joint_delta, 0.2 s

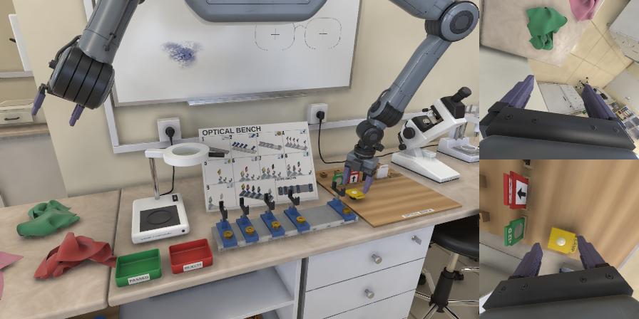R joints -18 67 -63 97 -1 -27 -45, 98 -403 65, 12 2 -99, -81 -58 -11, 69. L joints -41 17 33 129 14 -88 0, 191 592 351, 0 57 -82, -48 72 50, 94. Torso joints 672. Base. Camera -766 142 562, 91 -13 -39, -14 -99 -2

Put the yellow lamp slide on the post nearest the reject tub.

R451494495490622537644500 L500500501501500499500500 T499 B500500500
